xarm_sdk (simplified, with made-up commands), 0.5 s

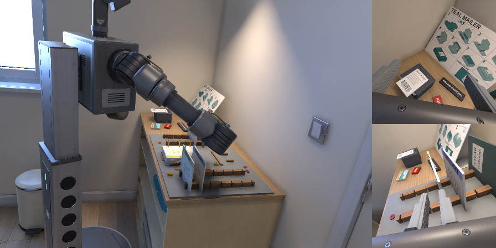R 557 -116 154, 47 82 -33, 85 -52 -6, 18. L 584 341 320, 85 20 -49, 24 -97 2, 110. Base. Camera -417 -1123 652, 62 71 -33, 77 -62 12
right.set_servo_cartesian([557.1, -115.6, 153.7, -170.2, -70.5, 49.5])
right.set_gripper_position(137)
left.set_servo_cartesian([584.3, 341.2, 320.5, 177.8, -60.7, 15.5])
left.set_gripper_position(850)
base.move(0.0, 0.0, 0.0)

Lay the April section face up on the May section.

right.set_servo_cartesian([595.8, -74.1, 125.3, -180.1, -69.7, 65.4])
left.set_servo_cartesian([584.3, 341.6, 320.3, 177.7, -60.7, 15.6])
base.move(0.1, 0.0, 0.0)
